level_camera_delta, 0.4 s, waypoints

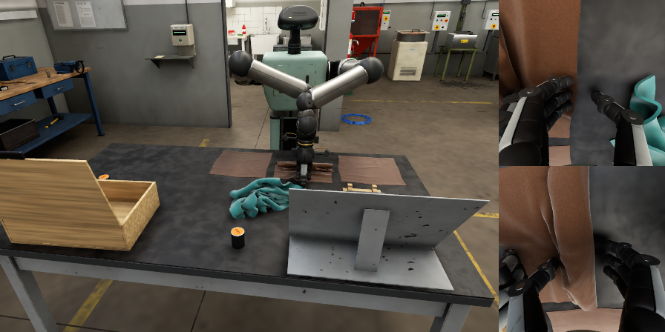R 223 644 1249, 1 100 0, 19 0 98, 69, tips 0 -44 145, 23 43 147, 0 43 147, -23 43 147. L 202 648 1117, -1 100 -3, -18 -3 -98, 27, tips 0 23 145, 23 -21 146, 0 -22 146, -23 -22 146. Base. Camera 666, -1 46 89, 100 3 0

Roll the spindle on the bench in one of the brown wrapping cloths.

R501500504500500500501t500500500i500500500m500500500r500500500 L501504500500500500501t500500500i500498501m500499501r500500501 B500499500
